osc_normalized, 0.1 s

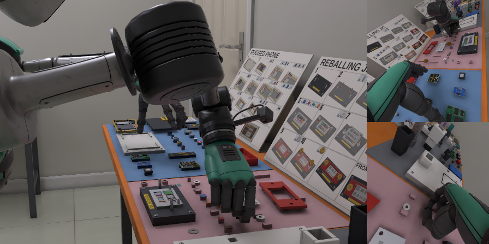R 539 -86 9, 0 -4 -100, -1 -100 4, 0, tips 18 42 105, 19 55 106, 6 44 64, -10 41 57, -21 41 52. L 479 321 89, 0 -30 -95, -63 75 -23, 96, tips 15 12 123, 21 -106 124, 4 -106 125, -13 -107 122, -28 -104 102. Base. Camera 276 -734 335, 24 95 -21, 97 -25 0

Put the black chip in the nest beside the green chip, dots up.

[-0.052, 0.064, 0.024, 0.000, 0.000, 0.210, 1.00, 0.000, 0.000, 0.000, 0.000, 0.000, 0.000, 0.000, 0.000, 0.000, -0.006, 0.005, -0.003, 0.000, 0.000, 0.000, 0.000, 0.000, 0.000, 0.000, 0.000, 0.000, -1.00, 0.000, 0.000, 0.000, 0.000, 0.000, 0.000, 0.000, 0.000, 0.000, 0.000, 0.000, 0.000, 0.000, 0.000, 0.000, 0.000, 0.000, 0.000]
